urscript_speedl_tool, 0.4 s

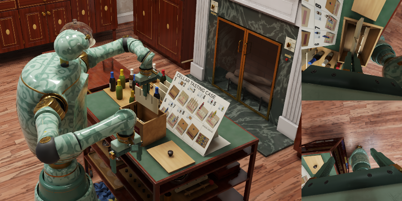R -94 1032 1241, 0 100 0, -78 0 -62, 110. L -23 1054 1828, 0 100 0, -77 0 -63, 4. Base. Camera 2072, 0 51 86, 100 0 0

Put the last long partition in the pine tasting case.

speedl(in_tool([0.000, 0.000, 0.000, 0.00, 0.00, 0.00]), a=5) # right
rq_move(0) # right
speedl(in_tool([-0.005, 0.004, 0.022, 0.01, 0.12, 0.00]), a=5) # left
rq_move(254) # left
set_base([0.000, 0.000, 0.000])
